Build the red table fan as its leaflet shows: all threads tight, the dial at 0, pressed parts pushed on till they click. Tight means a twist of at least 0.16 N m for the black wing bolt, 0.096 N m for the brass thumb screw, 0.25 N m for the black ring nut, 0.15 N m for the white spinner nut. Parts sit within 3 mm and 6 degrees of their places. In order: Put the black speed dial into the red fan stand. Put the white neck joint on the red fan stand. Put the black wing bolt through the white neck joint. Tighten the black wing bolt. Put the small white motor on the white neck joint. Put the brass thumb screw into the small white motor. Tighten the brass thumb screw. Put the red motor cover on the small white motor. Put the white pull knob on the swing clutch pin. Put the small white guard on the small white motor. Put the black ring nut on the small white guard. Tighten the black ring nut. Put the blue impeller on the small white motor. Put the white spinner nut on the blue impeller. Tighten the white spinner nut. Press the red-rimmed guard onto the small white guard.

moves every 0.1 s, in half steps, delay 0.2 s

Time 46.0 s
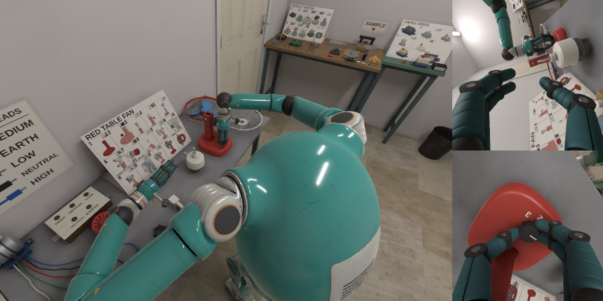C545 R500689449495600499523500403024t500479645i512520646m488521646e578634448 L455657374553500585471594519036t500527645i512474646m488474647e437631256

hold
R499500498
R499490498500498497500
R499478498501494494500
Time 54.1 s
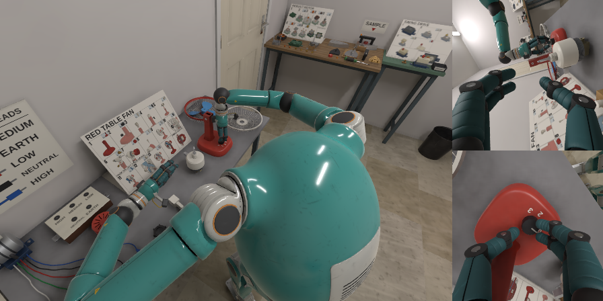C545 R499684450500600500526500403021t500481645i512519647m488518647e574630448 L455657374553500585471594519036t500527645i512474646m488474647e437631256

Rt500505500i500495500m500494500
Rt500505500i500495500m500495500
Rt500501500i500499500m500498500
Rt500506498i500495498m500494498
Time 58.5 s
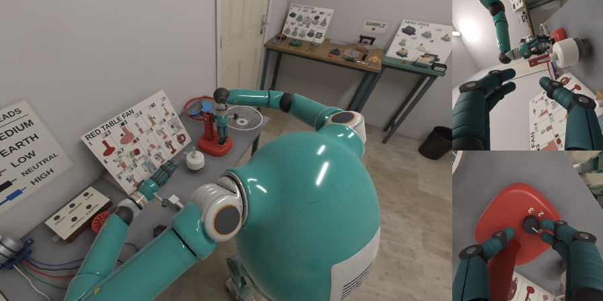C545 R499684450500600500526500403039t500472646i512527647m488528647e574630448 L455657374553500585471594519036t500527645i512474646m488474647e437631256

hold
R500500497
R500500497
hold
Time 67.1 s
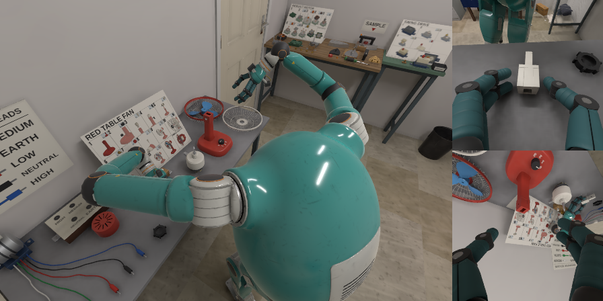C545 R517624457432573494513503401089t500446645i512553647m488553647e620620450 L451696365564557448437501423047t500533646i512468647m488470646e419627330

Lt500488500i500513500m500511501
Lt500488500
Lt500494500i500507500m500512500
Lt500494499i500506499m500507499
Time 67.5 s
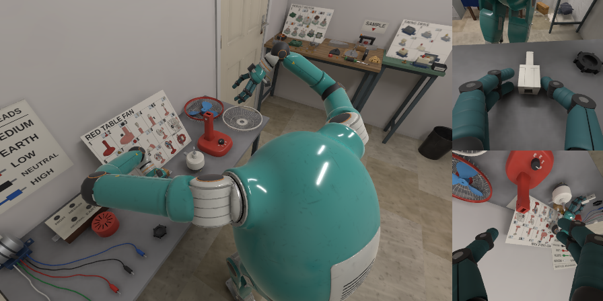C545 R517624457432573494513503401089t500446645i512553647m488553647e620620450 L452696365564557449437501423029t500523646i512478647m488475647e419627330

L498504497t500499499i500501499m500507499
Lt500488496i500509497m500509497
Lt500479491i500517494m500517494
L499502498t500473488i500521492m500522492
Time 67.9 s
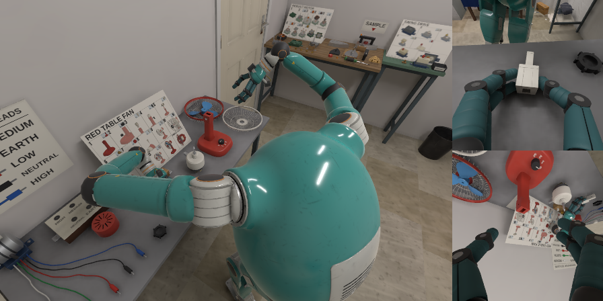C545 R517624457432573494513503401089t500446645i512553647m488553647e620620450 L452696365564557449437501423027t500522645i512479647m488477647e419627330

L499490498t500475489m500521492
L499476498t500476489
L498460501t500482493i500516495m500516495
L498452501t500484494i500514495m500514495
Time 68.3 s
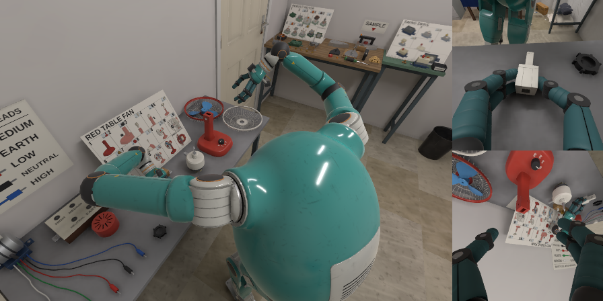C545 R516624457432573494513503401089t500446645i512553647m488553647e620620450 L451693365563557448437500423024t500520645i512479647m488478647e418625329

L501448502
L500450500m500514496
L500468500
hold
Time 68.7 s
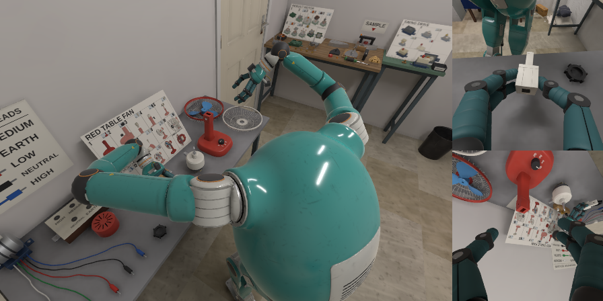C545 R517624457432573494513503401089t500446645i512553647m488553647e620620450 L451682365563558448436500423025t500520645i512479646m488478647e417619327

L500500500499500498500
hold
L502492496
L513448481
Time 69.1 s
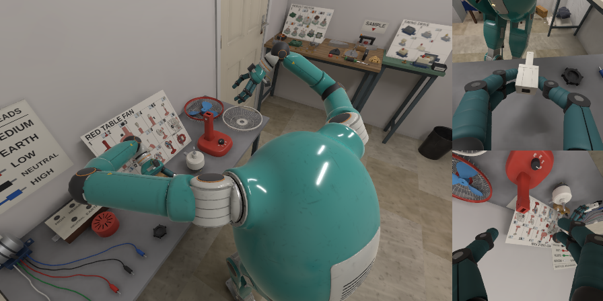C545 R517624457432573494513503401089t500446645i512553647m488553647e620620450 L451681365564557448437500423025t500520645i512479647m488478647e417619327

L523400463499502498500
L528386457m500514495
L526396458t500481492i500516494m500516494
L519416469500498500500t500479491i500518494m500518494
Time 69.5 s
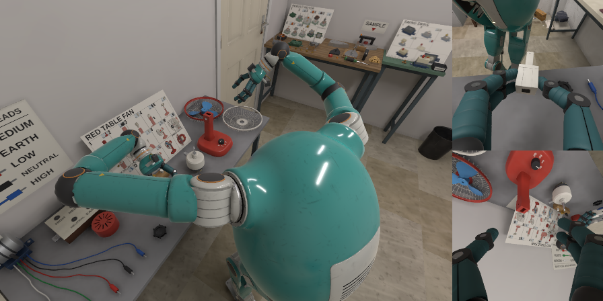C545 R517624457432573494513503401089t500446645i512553647m488553647e620620450 L456661357563557447436500423025t500520645i512479646m488478647e415609318

L513438478t500478490i500519493m500519493
L509462486t500477490
L504482492t500483493i500515495m500514495
L500492497t500484494i500514496m500513496
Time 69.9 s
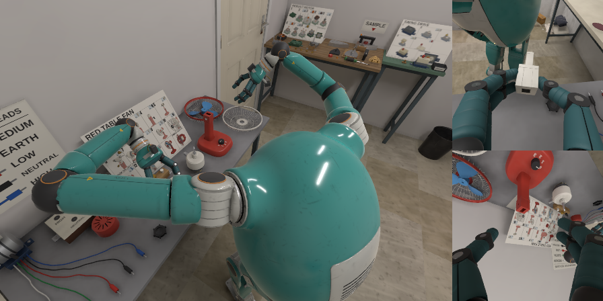C545 R517624457432573494513503401089t500446645i512553647m488553647e620620450 L459649352563557448436500423024t500520645i512480646m488478647e415601310

L500498500
hold
hold
hold
B501497500
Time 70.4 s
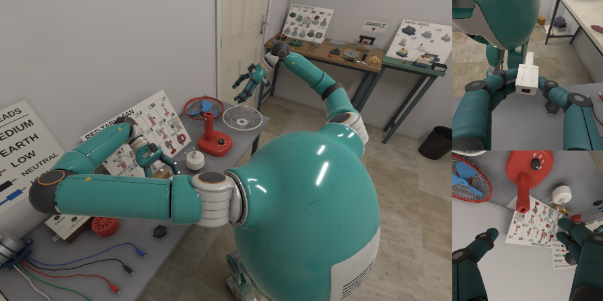C545 R517624457432573494513503401089t500446645i512553647m488553647e620620450 L459649352563557448436500423025t500520645i512479647m488478647e415600310

B504493499
B507487499
B510482499
B512477499
B514474498
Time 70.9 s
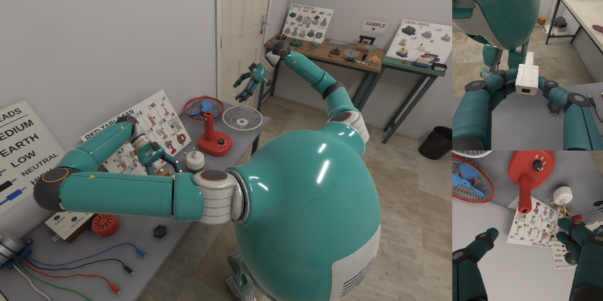C545 R520624462432573494512503401089t500446645i512553647m488553647e623620455 L462649357563557448436500423025t500520645i512479647m488478647e418600315

B515471497
B517468497
B518465498
B518464498
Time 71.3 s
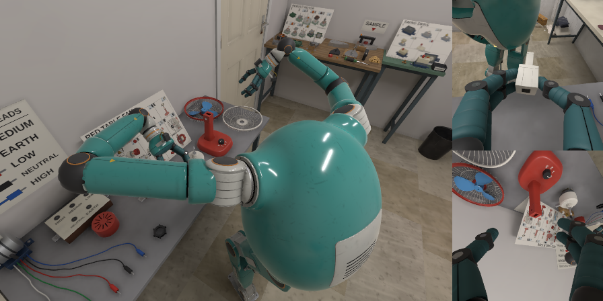C545 R527624473432573494512503401089t500446645i512553647m488553647e632620467 L469649368563557447436500423025t500520645i512479647m488478647e425600329

B518464497
B519465497
R499500498 B518466497
B517468498
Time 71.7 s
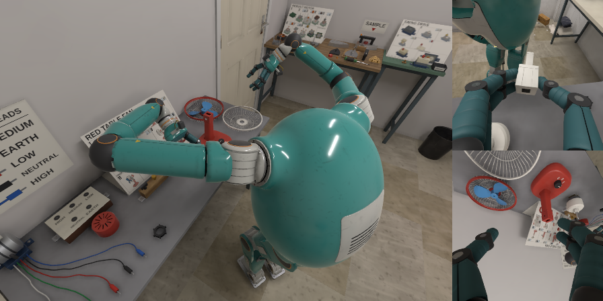C545 R538624488432573495511503401089t500446645i512553647m488553647e642620482 L479649384563557447435500424025t500520645i512479647m488478647e435600345

B516471498
B514474498
B511478498
B509482499
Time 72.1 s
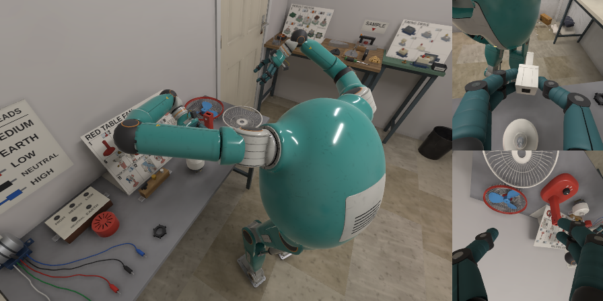C545 R547624502432573495510503401089t500446645i512553647m488553647e651620494 L487649398562557446435500424025t500520645i512479647m488478647e443600359

B507487499
B504492499
hold
hold
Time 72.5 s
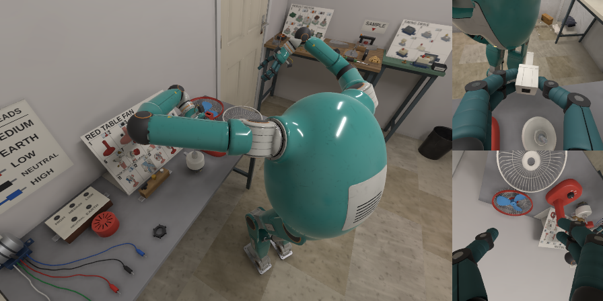C545 R552624509432573496510503401089t500446645i512553647m488553647e655620499 L492649406562557446434500425025t500520645i512479647m488478647e446600365

hold
hold
hold
R466502458500478500500 L488466531528512497500t500485494i500514495
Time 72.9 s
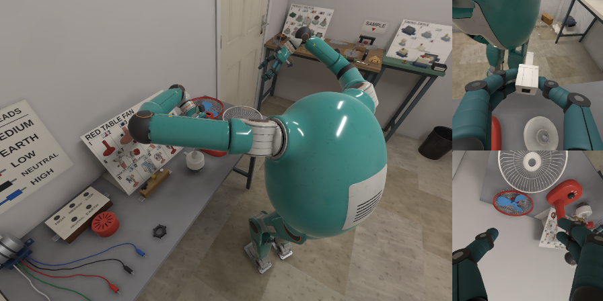C545 R552624508432573496510503401089t500446645i512553647m488553647e655620499 L492649405562557446434500425025t500520645i512479647m488478647e446600365

R430502415500456500500 L477434559554522493500
R422502408502454499500 L471426569562528489500
R435502421502460499500 L473432567561532488500t500482493i500515494m500514495
R455500442500470500500 L476436565559534486500t500483494i500514495m500513496
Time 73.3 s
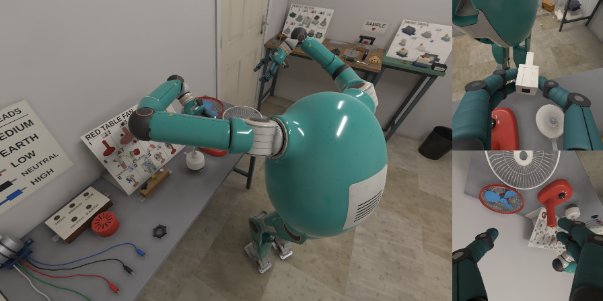C545 R542624497434573482530503405089t500446645i512553647m488553647e642621502 L488640414559568456427521435025t500521645i512480647m488478647e447597367

R472500461500480500500 L479440563558536487500t500481493i500515495m500515495
R486500481500490500500 L481448561555540487500t500479491i500517494m500517494
L482452560554544485500t500484494i500514496m500513496
R498500501 L484458559552546486500t500483493i500514495m500514496
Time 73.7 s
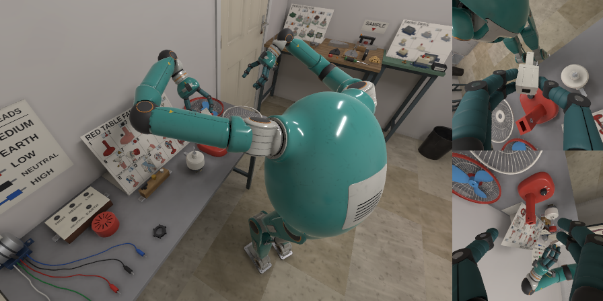C545 R533625485440574469549504413089t500446645i512553647m488553647e632622503 L483625431557578475418553480024t500521645i512480646m488478647e447596373

L487462557552546489500t500484494m500513496e507492540
L486470552550548490500t500481492i500515494m500514495e509482536
L488474548548550492500t500479492i500517494m500516495e510480537
L492482546544552492500t500477490i500519493m500518494e512480533
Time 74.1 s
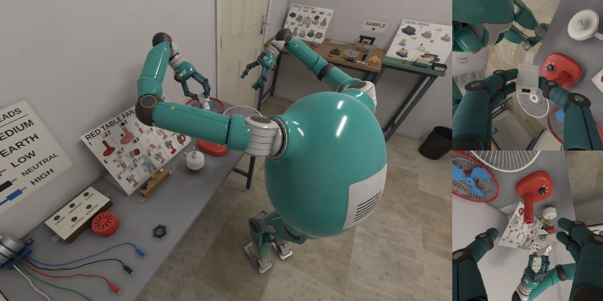C545 R533625485440574469549504413089t500446645i512553647m488553647e631622503 L479617444558580485426559531025t500521645i512480646m488478647e449594382

L493488545542554494500e514480539
L495492541542556496500e514484539
L499498536542558496500e513484535
L503510530536560496500e514490532
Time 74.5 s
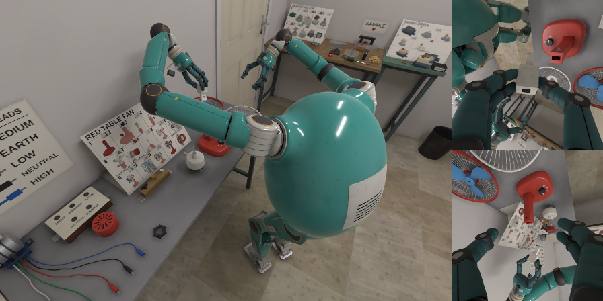C545 R533624485440574469549504413089t500446645i512553647m488553647e632621503 L478613453557581488447548570024t500520645i512480646m488479647e452590390

L505512526535560497500e513490535
L507520520532562496500e513488528
L509530516526564495500e515494527
L513536511521562495500e514498529
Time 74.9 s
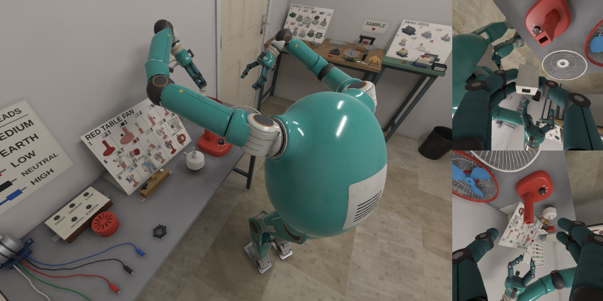C545 R533625485440574469549504413089t500446645i512553647m488553647e632622503 L479616459554583484493523597024t500520645i512480646m488479647e455588397

L514540505518560494500e512498523
L514542499512552493500e510502520
L515538497508542494500e507508517
L511528495504528495500t500480492i500516494m500515495e504508512
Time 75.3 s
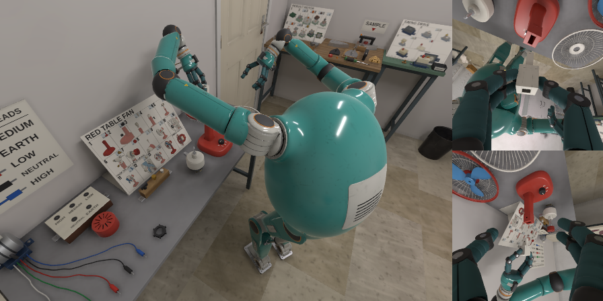C545 R533624485440574469549504413089t500446645i512553647m488553647e632622503 L481625460548583472537509592024t500520645i512480646m488479647e458588403

L506518495500516497500t500484494i500513496m500512496e503502508
L503508498
hold
hold
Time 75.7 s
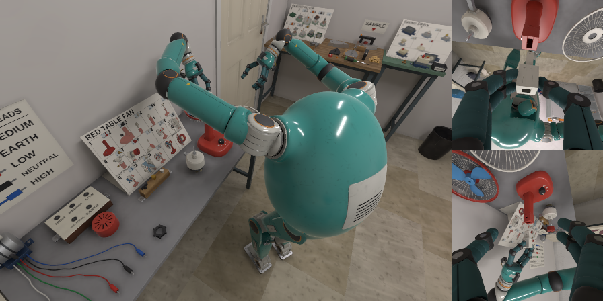C545 R533625485440574469549504413089t500446645i512553647m488553647e632622503 L483629459546582467551507586025t500521645i512480646m488478647e459589405

hold
hold
L500518497
L501534494
L502540493
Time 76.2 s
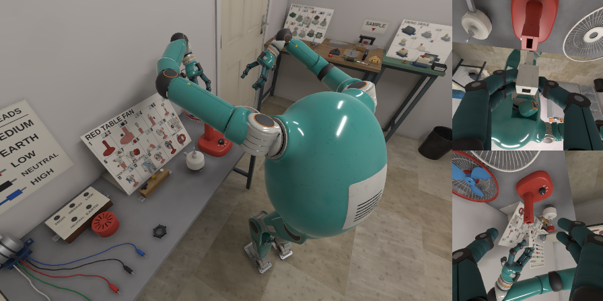C545 R533625485440574469549504413089t500446645i512553647m488553647e632622503 L483630459546583467550507586025t500521645i512480647m488478647e458590404

L501536494
L500522497
hold
hold
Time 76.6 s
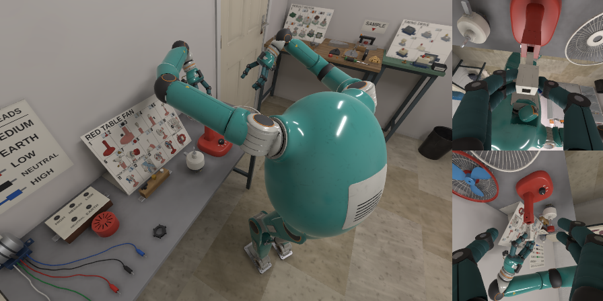C545 R533625485440574469549504413089t500446645i512553647m488553647e632622503 L483638458546582467550507586025t500521645i512480647m488478647e457593403

L502502499501498502500
hold
L500504500
L500508500
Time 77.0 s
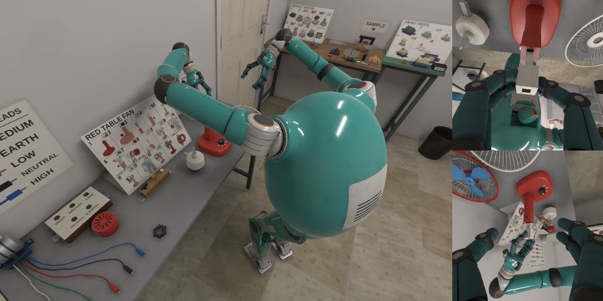C545 R533625485440574469549504413089t500446645i512553647m488553647e632622503 L484638458546583468550507587025t500521645i512480647m488478647e457593402

L500510500
L500510500
hold
hold
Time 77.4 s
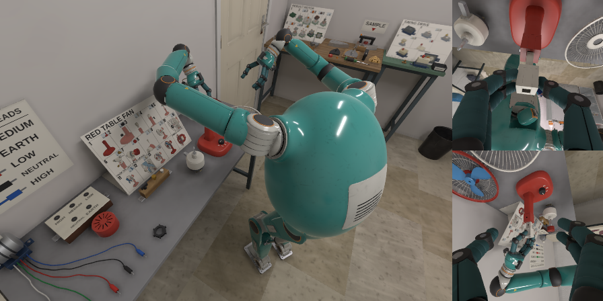C545 R533625485440574469549504413089t500446645i512553647m488553647e632622503 L484640458546583468549507587025t500521645i512480647m488478647e456594402

hold
L500512500
L499524498
L499528498
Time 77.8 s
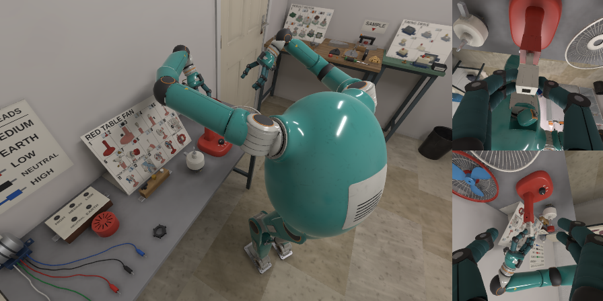C545 R533625485440574469549504413089t500446645i512553647m488553647e632622503 L484641458546583468549507587025t500521645i512480647m488478647e456594402

L500526500500502500500
L500520500
L500514500
hold
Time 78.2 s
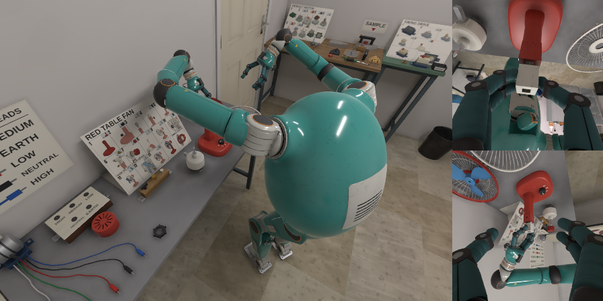C545 R533625485440574469549504413089t500446645i512553647m488553647e632622503 L483647458545583467550507586025t500521645i512480647m488478647e456597403

L500502500
Lt500482493i500516495m500514496
Lt500479492i500517494m500516495
Lt500483493i500514495m500513496
Lt500494498i500505499m500504499
Lt500501500i500499500m500499500
Lt500502500i500498500m500498500
Lt500503500i500497500m500497500
Lt500504500i500496500m500496500
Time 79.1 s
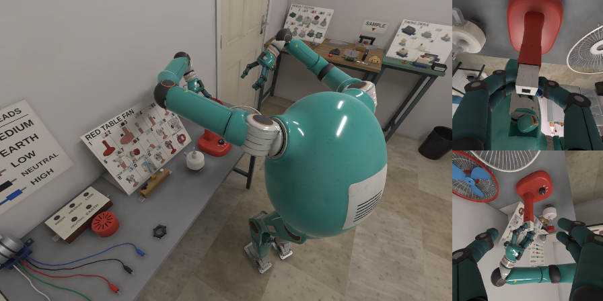C545 R533625485440574469549504413089t500446645i512553647m488553647e632622503 L483648458545583467550507586028t500522645i512478647m488476647e456597403

Lt500510500i500491500m500492500
Lt500508500i500493500m500494500
hold
hold
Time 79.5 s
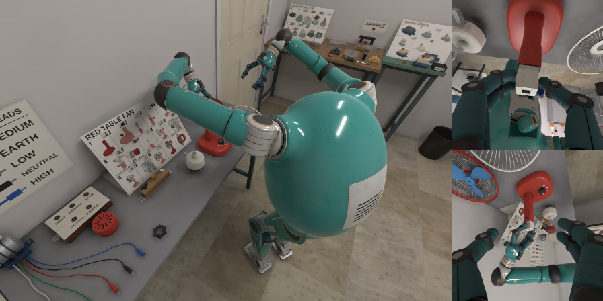C545 R533625485440574469549504413089t500446645i512553647m488553647e632622503 L483648458545583467550507586040t500529645i512472647m488471647e456597403

hold
hold
L491470504
L482442503
L493434488
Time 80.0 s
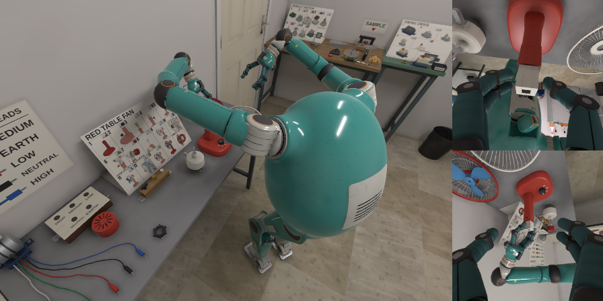C545 R533625485440574469549504413089t500446645i512553647m488553647e632622503 L483645458545583467550507586046t500532645i512469647m488469647e456596403

L508444464e490466465
L526462441e481470440
L540486426e477480428
L540506426
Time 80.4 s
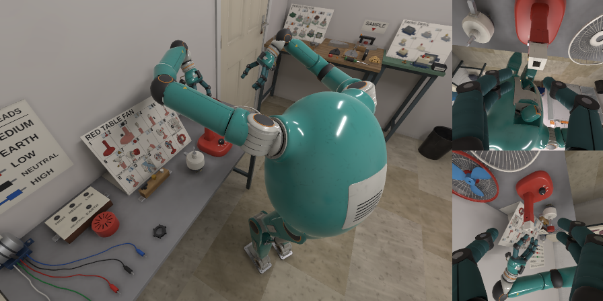C545 R533625485440574469549504413089t500446645i512553647m488553647e632622503 L485633449545583468550507586046t500532645i512469647m488469647e454589396

L535520437
R500500500 L525522457
L515516477500500497500
L507508490
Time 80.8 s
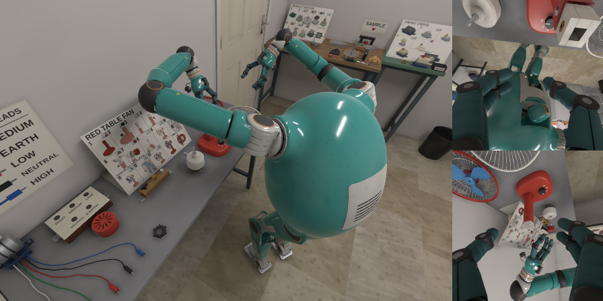C545 R533625485440574469549504413089t500446645i512553647m488553647e632622503 L492636437545583467550507586046t500532645i512469647m488469647e450589383

hold
hold
hold
B499501502
B499502509
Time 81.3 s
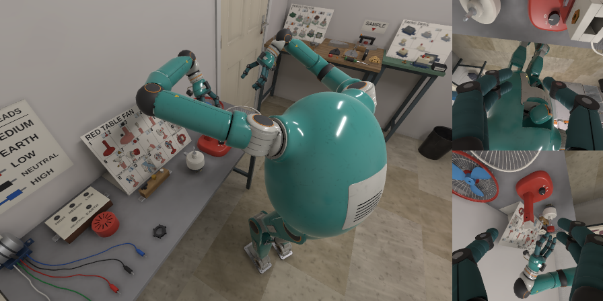C545 R533625485440574469549504413089t500446645i512553647m488553647e632622503 L493637436546583467550506586046t500532645i512469647m488469647e450589382

B498504518
B496506528
B495508537
B494510546
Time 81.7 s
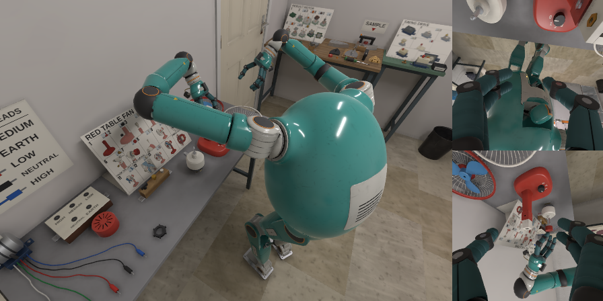C545 R527625480441574466553504416089t500446645i512553647m488553647e624622503 L489637429547583470546506589046t500532645i512469647m488469647e449589373

B492511553
B491513560
B490514566
B490515571
